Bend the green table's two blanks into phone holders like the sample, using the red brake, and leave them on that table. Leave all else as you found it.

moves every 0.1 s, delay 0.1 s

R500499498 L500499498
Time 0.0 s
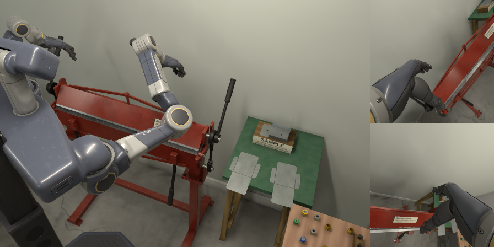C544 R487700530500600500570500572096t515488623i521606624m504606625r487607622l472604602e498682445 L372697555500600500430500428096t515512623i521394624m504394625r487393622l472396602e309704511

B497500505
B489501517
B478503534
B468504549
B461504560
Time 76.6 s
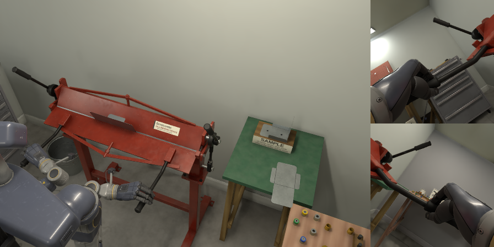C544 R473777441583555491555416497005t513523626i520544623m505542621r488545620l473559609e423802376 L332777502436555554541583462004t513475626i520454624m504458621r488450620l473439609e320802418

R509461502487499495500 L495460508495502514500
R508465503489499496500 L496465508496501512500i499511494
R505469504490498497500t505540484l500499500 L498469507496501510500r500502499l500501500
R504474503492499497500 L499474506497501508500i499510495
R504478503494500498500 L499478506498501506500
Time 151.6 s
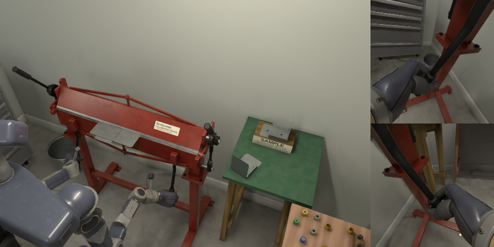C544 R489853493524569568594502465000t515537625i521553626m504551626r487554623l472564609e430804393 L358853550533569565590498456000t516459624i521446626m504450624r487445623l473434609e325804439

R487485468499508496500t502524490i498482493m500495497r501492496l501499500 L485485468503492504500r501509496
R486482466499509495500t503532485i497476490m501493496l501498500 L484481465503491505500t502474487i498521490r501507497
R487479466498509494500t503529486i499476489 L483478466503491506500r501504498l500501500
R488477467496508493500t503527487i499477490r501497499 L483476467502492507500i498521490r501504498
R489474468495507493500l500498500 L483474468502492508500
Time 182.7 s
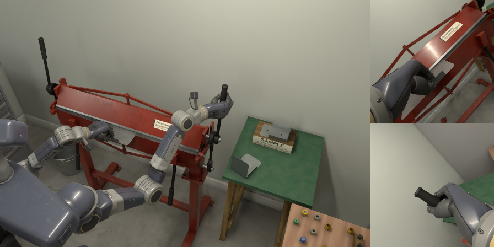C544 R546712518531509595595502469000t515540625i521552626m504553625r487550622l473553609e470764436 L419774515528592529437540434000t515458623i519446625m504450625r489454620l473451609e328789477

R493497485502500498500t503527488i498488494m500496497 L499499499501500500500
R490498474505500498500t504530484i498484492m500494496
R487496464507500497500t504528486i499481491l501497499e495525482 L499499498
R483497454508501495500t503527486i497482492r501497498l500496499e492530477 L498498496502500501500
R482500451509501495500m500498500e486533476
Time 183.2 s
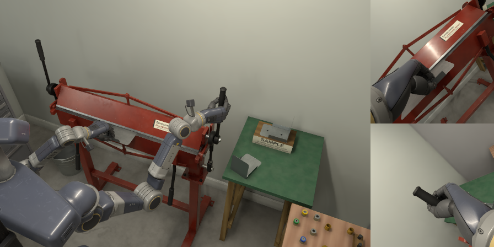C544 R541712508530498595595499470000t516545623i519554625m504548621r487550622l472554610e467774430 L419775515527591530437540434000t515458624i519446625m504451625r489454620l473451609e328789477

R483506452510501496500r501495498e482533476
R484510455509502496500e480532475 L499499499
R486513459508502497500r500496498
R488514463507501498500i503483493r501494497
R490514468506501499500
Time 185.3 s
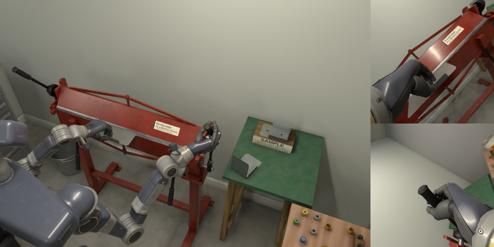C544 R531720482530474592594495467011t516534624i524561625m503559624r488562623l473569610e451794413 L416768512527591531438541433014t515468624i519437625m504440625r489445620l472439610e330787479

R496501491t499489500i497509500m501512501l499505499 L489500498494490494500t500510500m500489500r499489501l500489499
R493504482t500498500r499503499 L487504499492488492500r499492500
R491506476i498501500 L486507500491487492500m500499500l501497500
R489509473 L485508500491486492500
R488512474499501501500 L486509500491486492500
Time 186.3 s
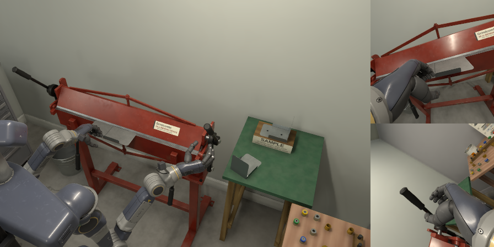C544 R520738467540482590592502460040t515519624i521574625m504574625r487575621l472577609e430803397 L403775512543589518489525404040t515481624i521426626m504426625r488425622l472423609e329797463

R479546506495508508500 L486510501492485492500
R480546506494508508500 L484513502493485492500
R481546506494506508500 L482515503493486493500
R481547506493504508500 L480518505494486493500
R482547506491503508500 L479522507496485493500
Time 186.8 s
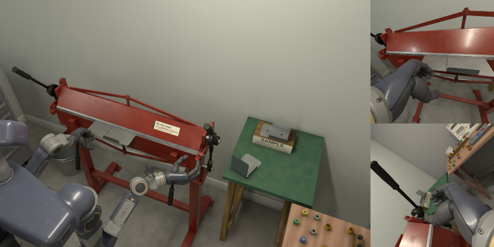C544 R510765470553499585584511447040t515519624i521574625m504574625r487575621l472577609e421804387 L395782514551584519518510402040t515481624i521426626m504426625r488425622l472423609e327801452

R483546506490501507500 L478525509497484493500
R483546507489499507500 L477528511498484494500
R484546507488497506500 L474532513499484495500
R484546507487496506500 L473536514500484495500
R485545507486494505500 L472538515502483496500
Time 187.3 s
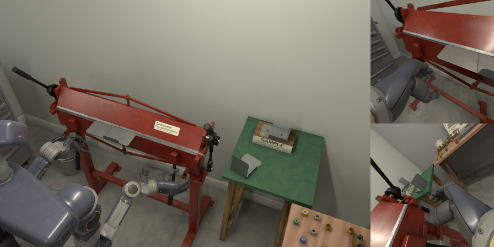C544 R501792474551523583583510446040t515519624i521574625m504574625r487575621l472577609e419803381 L382798520553579531547502412040t515481624i521426626m504426625r488425622l472423609e324804430

R485545507485492505500 L471540516502483496500
R485545508485491505500 L470541517502483496500
R485545508485491505500 L470541517502483496500
R486545508485491505500 L471541517502483496500
R487544509485491505500 L472540518502483497500
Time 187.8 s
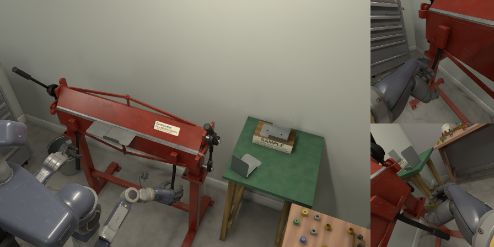C544 R492818478536550579590504456040t515519624i521574625m504574625r487575621l472577609e418803379 L366820530547574549573500431040t515481624i521426626m504426625r488425622l472423609e325802419

R489542511487493505500 L475539518502485497500
R492539513489494504500 L480537519502487497500
R495535515492495503500 L488534520501490498500
R498531517494496502500 L495530520501493498500
R502527519 L502527520501495499500
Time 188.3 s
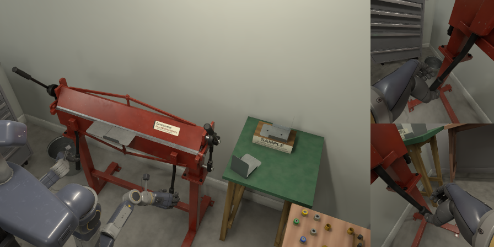C544 R487841485522568570594503467040t515519624i521574625m504574625r487575621l472577609e422804387 L355841542537570561587498450040t515481624i521426626m504426625r488425622l472423609e325803428

R504523519499499501500 L507523519
R504516515 L507516515
R503509509 L505510509
R501503504 L503504503
R500500501 Le497499505
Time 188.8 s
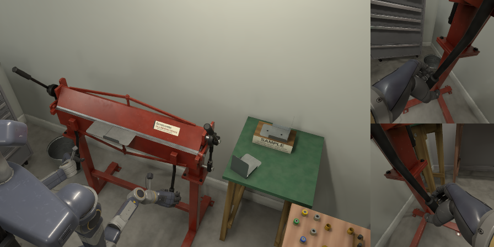C544 R489850493521569569595503468040t515519624i521574625m504574625r487575621l472577609e426803394 L358851550535569563588498453040t515481624i521426626m504426625r488425622l472423609e324803439

hold
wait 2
L500499500
hold
R501500499
R501500500 L500499500
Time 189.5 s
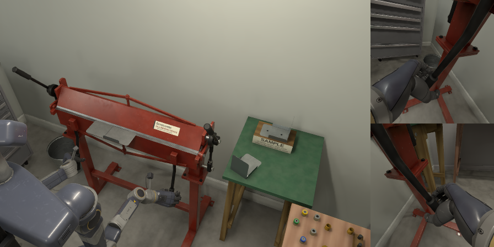C544 R489851493521569569595503468040t515519624i521574625m504574625r487575621l472577609e426803394 L358851550535569563588498453040t515481624i521426626m504426625r488425622l472423609e324803439

hold
hold
hold
R501503502t500505500i500495500m500496500r500495500l500494500 L502503502t500495501i500506500m500505500r500505500l500505500
R502506505 L503506505
R502507507i500495500m500496500r500495500l500494500 L504507507t500495500i500506500m500505500r500505500l500505500
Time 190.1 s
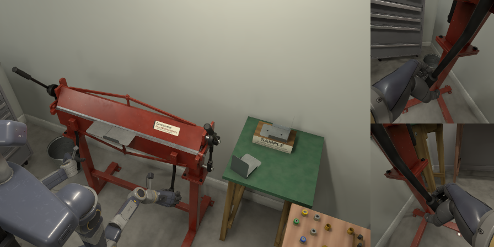C544 R490852494521569569595503468035t515522624i521571625m504572625r487573621l472574609e427803396 L359851551535569563588498453034t515479625i521429626m504429625r488428622l472426609e324803442

R501506507t500503500i500495500m500496500r500495500l500495500 L503506506t500494500i500506500m500505500r500505500l500505500
R501503504t500503500i500495500m500496500r500495500l500495500e507499505 L502503503t500494500i500506500m500505500r500505500l500505500
Ri500495500m500496500r500495500l500495500 Lt500495500i500506500m500505500r500505500l500505500
Rt500503500i500495500m500496500r500495500l500495500 Lt500495500i500506500m500505500r500505500l500505500
Rt500503500i500495500m500496500r500495500l500495500 Lt500495500i500506500m500505500r500505500l500505500
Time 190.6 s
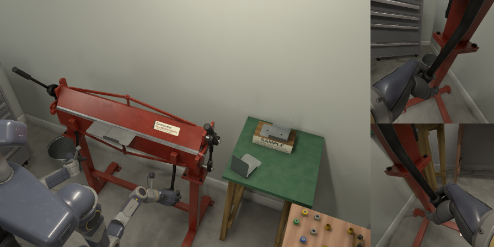C544 R490854497521569569595503468023t515526624i521563625m504566625r487565621l472566609e429803398 L360854553535569563588498453018t515470625i521438626m504436626r488436622l472433609e324802445

Rt500504500i500495500m500496500r500495500l500495500 Lt500495500i500507500m500506500r500505500l500505500
Rt500504500i500495500m500496500r500495500l500501500 Lt500495500i500507500m500506500r500505500l501500500
Rt500504500i500495500m500495500r500495500 Lt500494500i500506500m500506500r500505500
Rt500504500i500495500m500495500r500495500 Lt500494499m500506499r500505500l500499500
R498499497500501499500t499504500i500494500m500495500r500495500 L499499496500499500500t500494500m500505500r500505500
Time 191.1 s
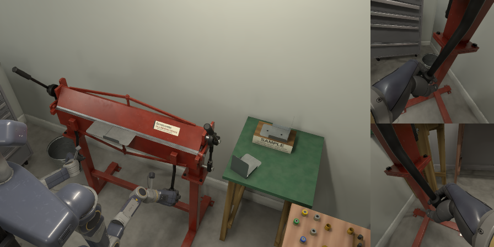C544 R490854497521569569595503469010t516532624i521555626m504559625r487557622l472564609e429803398 L359854553535569563588498453001t515462625i521445627m504446626r488444622l473435609e324802445

R497497493500502499500t499504500m500495500r500495500 L498497492500498500500t500497499i500507498m500501500r500509500l500501500
R495495486500504499500t500504500m500495500 L495495485501496501500t501486494i499514495m500502498
R492493480500505498500t500504500i500497499m500496500r501499499 L492492478502495501500t503473487i498520492m501505496r500504498l500502499
R488489474500507497500t501500500i499495498m499500500r501497499 L489489471503493502500t503469484i498522490m501506496r501508496l500502499
R487485469499508496500t501512496i499489496m500498498r501496498 L486485466503491504500r501506497
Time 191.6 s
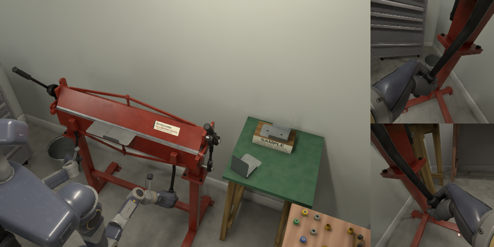C544 R489852491527569567593501462002t515536625i522554627m504552625r487555623l472565609e425803392 L357852549531569565591498458000t517457623i523448626m505451623r487450622l472436609e324803437

R487483468498508495500t502524490i498483494m500495497r501495498l501499500 L485481464503491505500
R488481468498508495500t503532485i498479491m501493496r501494497 L484478464503491506500t503474487
R488478468497508494500t503529486i498478490 L484475465503491507500
R489475468496507493500t504526488i498476489r500498499l500499500 L484473466503492508500
R490473469495506492500i499479491m500498499 L484471468502493509500
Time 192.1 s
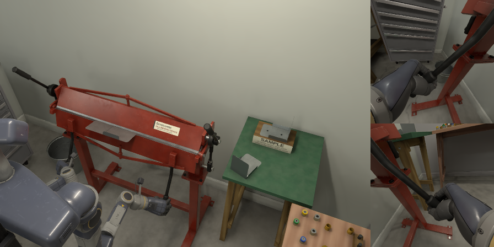C544 R483844475542569559586490450000t515541622i520553626m505547622r488550620l473564609e421803381 L349845533514569571595510471000t516456623i520447626m505452622r487452621l472438609e324803424

R491470470494506492500r500499500 L484469469502493510500
R491467471493506491500 L484466471502494511500
R492465472492505491500 L485464472501495512500
R493463473491504491500t504527487r500499500l500499500 L486462474501495513500
R493462474491504491500 L486460475501496513500
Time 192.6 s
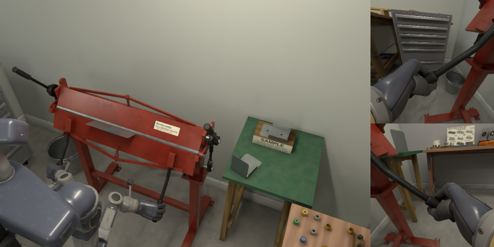C544 R478832461555571544579472446000t515538623i521553626m505547622r488548620l473563609e419802374 L342833520494571570594528480000t515458623i520447626m505453622r488455620l472438609e324801415

R494460476490504491500 L487458477500497513500
R495459478489503491500 L488457479500497514500
R496457480489502491500 L488455481500498515500e500497491
R496456481489501491500 L489453483499499515500e501498492
R495448482488501491500 L489452485498499515500e499499496
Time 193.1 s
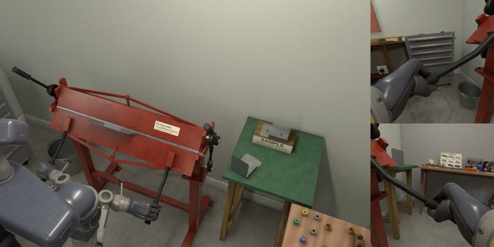C544 R475816450567569526571450451000t512534623i521551626m505546621r488548620l472562609e418801371 L336817510474570567585550482000t514463624i520448626m505454621r488455620l472438609e323800409

R496447484487500492500 L490451487497499516500e498499500
R498449487487500492500 L491451490497500516500t506465484
R499451489486500492500t508538485r500499500l500499500 L492452492496501516500
R503458491485499493500 L493452494496501516500
R505458493485499493500 L494451496495501516500
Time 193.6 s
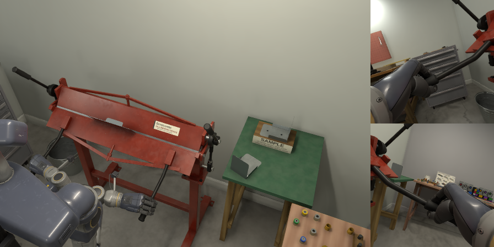C544 R472796443576565508563429469005t511528624i521549625m505545621r488547620l472561609e419801370 L332798503454565560567570475000t513466624i520450625m505455621r488455620l472438609e322799409

R506455495485499493500 L494449498495501517500
R505452497484498494500 L495449500495501517500
R506453499483498494500 L496450503494502516500
R507455501484498494500 L497452505493502516500
R507459502485498495500 L498455506494502515500
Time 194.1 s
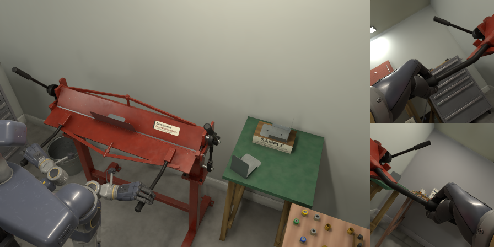C544 R473777441583555491555416496003t513528624i520545624m505545621r488547620l472561609e421802375 L331777502437555554541583463000t514469625i520453624m505455621r488455620l472438609e322801415

R506462503486499495500 L499459507495502513500
R505466504488499496500i499488494r500499500l500499500 L500465506495502511500
R505471504490498497500 L500469507495501510500
R505475504493498498500 L500474506496501508500
R505479503494500498500r500499499l501499500 L500477506498501505500
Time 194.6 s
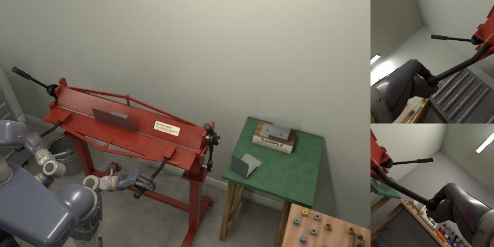C544 R475763442588544482547414518000t514532624i520544623m505545621r488546620l472560609e422803380 L331763505426544551520586453000t514467624i520456623m505455621r488455620l472438609e322803422

R503483503496500499500 L499482505498500503500
R502486502498500500500t505534486 L500486504499500502500
R502489502
hold
hold
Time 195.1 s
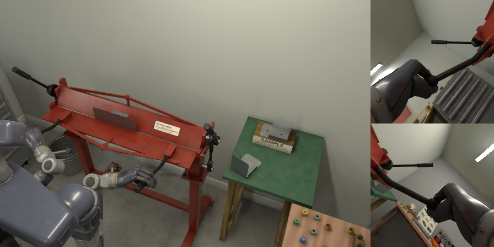C544 R476759443589541479545414524000t514534623i520543623m505545621r488545619l473559609e423803381 L331759506424541551514586451000t514467624i520456623m505455621r488455620l472438609e322803424

R501495500503500502500t502518495i500494498 L499494501501499497500t502480494i500506497
R500499499505501502500t500499500i500499500 L499499500502499495500t500501500i500501500
R499507497509502503500t500499500i500501500m500502500r500502500l500502500 L498506498503499491500t500501500i500498500m500498500r500498500l500498500
R498514496512502505500t500500499i499503500m500503500r500503500l500503500 L497514496505498488500t500499499i500496500m500497500r500497500l500497500
R496521495516502506500t501506498i500506501m500504500r500504500l500503500 L498522494507497485500t501493499i500495501m500496501r500496500l500496500
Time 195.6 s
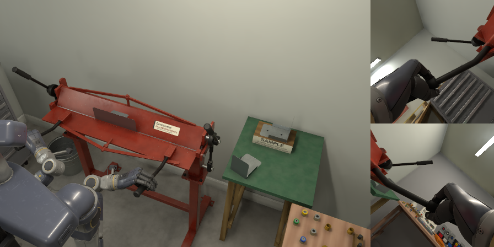C544 R476765442587546483548414514011t513520625i520544623m505547621r488547619l473561609e422802378 L330765505428546552523586455013t513483626i520455623m505453621r488454620l472436609e322802420

R495526495519503507500i500504500l500501500 L498526493508497482500i500497501l500499500
R496528496520503507500t501514498 L498529494508497481500t502485498i500499500m500498500l500503500
R497528497519503507500t501520498l500499500 L498529495508497481500t501479498l500504500
R499528497519503507500t501524497 L498528497508497481500t501476497e503498490
R500528499519503508500t501527496 L499528499508497481500t501474496
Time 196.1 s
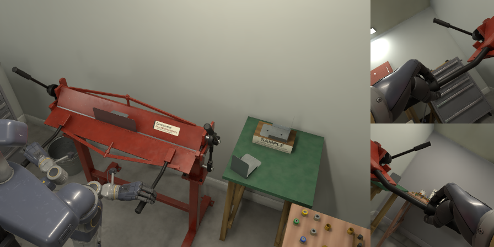C544 R474785442581558498557419484019t514515625i520548623m505550621r488549619l472562609e420801372 L331784503443559557551580469019t514486625i520452623m505450621r488451620l472438609e322800411

R500528501519502508500t501528495 L500528500508498481500t501472495
R500527502519502507500t501529495 L499529502508498482500t501472495
R501526503518502507500t501530494 L500528504507498482500t501472494
R504526504517501508500t501530493 L501527505506498483500t501472494
R505526506517501508500t501529492 L501526507506499483500t501474493
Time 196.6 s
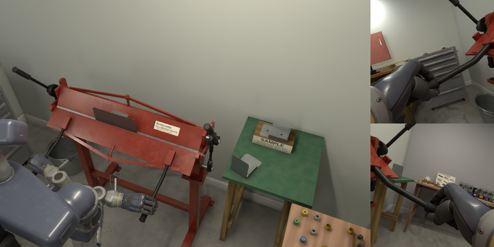C544 R474804446574566516566436461010t514524624i520548623m505550621r488549619l472562609e419801370 L334804506461566564574564479008t515474625i520451623m505450621r488451620l472438609e322800409

R505526507516501508500t502528492 L502526508506499483500t501476493
R505525508515500508500 L502525510505500484500
R506524510515500508500 L503525511504500484500t500480494i499501499
R507524511514499508500i500499500 L504524512503501485500
R508523512513498509500t500521493 L505524514503502485500t499482495
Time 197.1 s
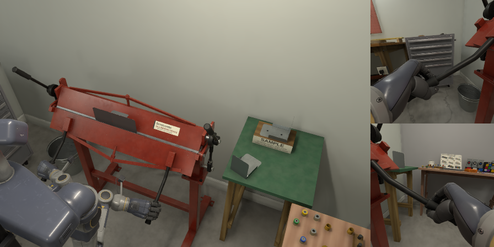C544 R476822454564569534574457447004t515531624i520550624m505550621r488549619l472562609e419801373 L339822514481569570589542483003t516468624i519449624m505450621r488451620l472438609e323801412

R508523514512498509500 L505523516503502486500t499483495i500503499
R509522515511498508500t500520493i499496499 L506523516502502487500t499484495i500504499
R509522516510497508500t500519493i499495499 L507522518501503487500t499485495i500505498
R509521518509496508500i500494498 L507522519500504488500t498487496i501506498m500501500
R509520519508495508500t499517493i500493497 L508521520500505489500t498488496i501507498
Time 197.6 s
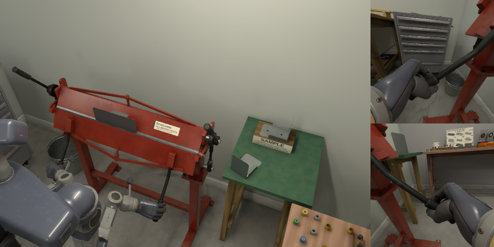C544 R480836467552569551581479446003t516534623i520552625m505550621r488551620l472562609e420803379 L345836525501569573595521479002t516466623i519448624m505449621r488449621l472438609e324802419

R509520520507494508500t499515494i500491496 L510520521499506489500t498490497r500502499
R510519521506494507500t498513495 L511519522499506490500t498491497i500508497
R510518522505493507500t498511496i500491497r500497499 L512519523498507492500t498493498r500504498
R509517523504493507500t497510496i500491496r500496498 L513517523498507493500t498495498i499509496
R509515524503493506500t497508497i500490496r500495498 L513515523498507494500t498496499r501506497
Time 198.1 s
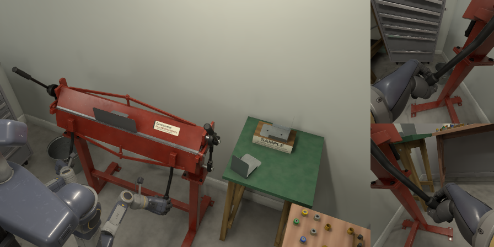C544 R485847481537568563589495454000t516537622i520551624m505550621r487553621l472562609e423803387 L352847539521568570594505468000t514464623i520450624m505450621r487447621l472438609e324803430

R508513523502493505500t497506498r501494497 L513513521497508495500t499498500
R507511521501493504500t498504498i499491496r501493497 L512511519497507496500t499500500i500507497r502507497
R505509518501494503500t498503499r501492496 L511508516498506498500t500502500r502508497l501501500
R504506516500495502500t499501500r501492496l501499500 L511506514499505499500t500503501r501508496
R503504513500496502500t500500501r502492496 L509504511499504499500t501504501i500504498l500502500
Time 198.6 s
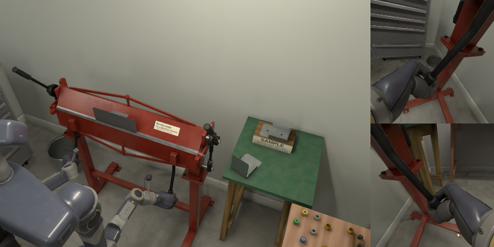C544 R489853493525569568593501465000t512537621i519546623m505550621r487551620l472562609e427803395 L357853550532569565590499457000t513466623i520455622m505450621r488450620l472437609e324803440

R502503511500497502500t501498501r502493496 L507502508499503499500t502502501i500502499
R501501507500498501500t502496501i501495498 L505501505499502499500t502500501l500502499
R500499504500498501500t502498501i501497498 L504500502499502499500i500499501
R499499501t502501501i500498499r501495497 Li500497501l501502499
Ri500499500 Li500496502
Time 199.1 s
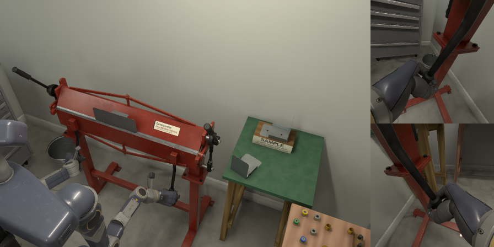C544 R491854497521569569595503469000t514532623i520543621m505550621r488548618l473562609e428803398 L359854553536569563588497453001t514468625i520455622m505450621r488452619l472437609e324803444

Ri500503501l500499499 Li500497501r501503499l501503499
Ri500504501r500496498
Rt501499500i500506502m500503501r500500499l500501499 Lt500501500i500498500m500499500r501501499l501502500
R498498499t501489501i500517502m500513502r499514501l500508500 L501498498t500509499i500486501m500484502r500484501l501496500
R498497498t500486501i500521502m500518503r499522502l500511500 L501497497t500513500i501480502m500478503r500476502l501490501
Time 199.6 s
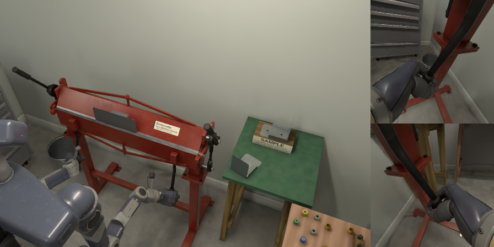C544 R490854497521569569595503469008t515531624i520553624m505555622r488552619l473565608e428803398 L360854553536569563588497453008t515470624i520448623m505446622r488449619l472436609e324803444

R499497497r499520501l501514500 L500496497i501482502r501480501l501490501
R500497497i501512501m499512502r500513502l500508500 L498496497i501487501m499490502r500486501l500489500
R499495495r500507501 L496495496r499494501l500494500
R498492492i501504500r500503501 L495492493i500496500l499498500
R496486487i500502500m500502500 L493486488m500499500
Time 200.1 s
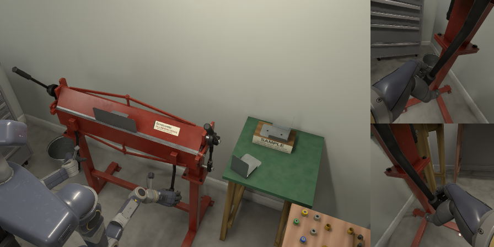C544 R489852494521570569595503469039t514520624i521573625m504573625r487574621l473577609e427803395 L358851551536569563588497453039t515481625i521427625m504427625r488425622l473423609e324803440

R495481482 L491480483i500499500
R495477480501501499500 L490475480500501501500
R496474479502501499500 L490472480500502502500
R499469481505502499500 L493466482500505504500
R503464483508503498500 L495459485501508506500
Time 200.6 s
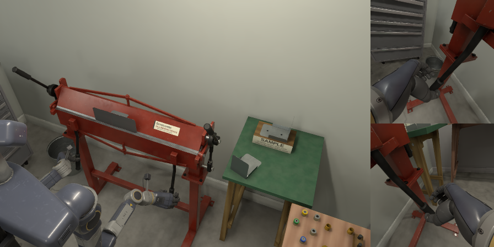C544 R488838484523567571594503467040t514520624i521574625m504574625r487575621l473577609e421803384 L354837541536571561586500449040t515481625i521426625m504426625r487425622l472423609e325803425

R507458486511505497500 L498452486501510508500
R510454488513506497500 L500448487500512509500
R511452488514506496500 L502447488500514510500
R511452488515506496500 L502447489501514510500
R511452489515506496500 L502447489501514510500
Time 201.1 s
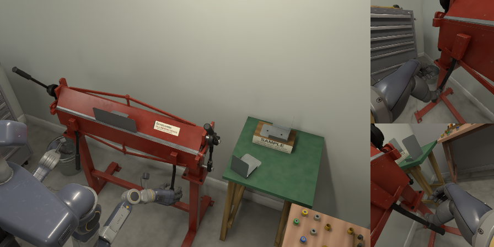C544 R493813478534547582591507458040t514520624i521574625m504574625r487575621l473577609e417802379 L354810534537576553571514431040t515481625i521426625m504426625r487425622l472423609e326802420

R512452489515506496500 L503447490500514510500
R513452490515506496500 L506449492499514509500
R513453490514505495500 L509451494499515507500
R514452490513503495500 L513453496499515505500e494499551
R515452491513502494500 L516454498498515503500
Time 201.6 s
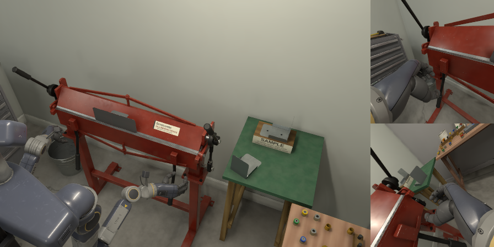C544 R501786472545521587587512453040t514520624i521574625m504574625r487575621l473577609e417803380 L358782530538582542548522415040t515481625i521426625m504426625r487425622l472423609e324803438

R516453491512501493500 L518456500497516502500
R517453492512500493500 L522458503497516501500
R518453492511499493500 L525460506497516499500
R519454492510498492500 L529462508496517497500
R520454492510497491500 L532463510495517496500
